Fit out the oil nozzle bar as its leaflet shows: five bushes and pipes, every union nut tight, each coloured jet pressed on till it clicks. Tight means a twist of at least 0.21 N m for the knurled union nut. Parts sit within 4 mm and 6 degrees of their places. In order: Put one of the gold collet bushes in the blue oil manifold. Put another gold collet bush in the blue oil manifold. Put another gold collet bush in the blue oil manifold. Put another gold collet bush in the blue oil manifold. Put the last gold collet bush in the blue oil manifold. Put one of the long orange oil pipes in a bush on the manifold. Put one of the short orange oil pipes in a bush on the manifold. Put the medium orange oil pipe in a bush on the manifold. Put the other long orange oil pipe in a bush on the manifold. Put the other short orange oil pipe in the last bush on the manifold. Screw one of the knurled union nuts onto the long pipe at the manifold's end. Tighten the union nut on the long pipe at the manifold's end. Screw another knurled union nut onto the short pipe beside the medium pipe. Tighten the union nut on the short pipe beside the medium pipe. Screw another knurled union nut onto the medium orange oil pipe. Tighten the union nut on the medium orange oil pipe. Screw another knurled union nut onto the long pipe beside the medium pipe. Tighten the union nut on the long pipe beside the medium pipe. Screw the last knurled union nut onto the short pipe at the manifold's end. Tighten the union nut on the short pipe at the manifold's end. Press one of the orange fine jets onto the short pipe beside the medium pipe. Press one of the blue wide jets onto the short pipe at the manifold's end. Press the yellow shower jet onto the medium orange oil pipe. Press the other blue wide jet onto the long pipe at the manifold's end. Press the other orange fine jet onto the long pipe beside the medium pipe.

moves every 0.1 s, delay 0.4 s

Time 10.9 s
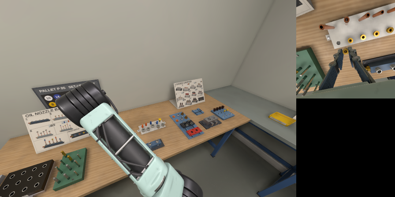C533 R424662359499600501593501537019e461535302

R540501478
R529504481
R516505487
R506503495
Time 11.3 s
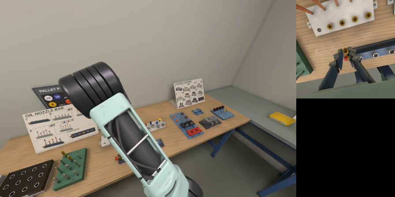C533 R445658349499600501593501537019e473523296

hold
R500500500
hold
R500502500
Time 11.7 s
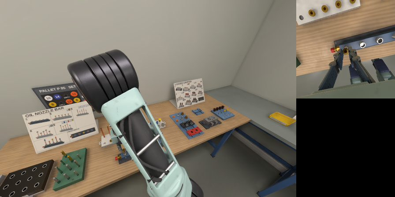C533 R458659341499600500593500537019e480518294

R500505500
R500507500
R500507499
R500507499e495504501
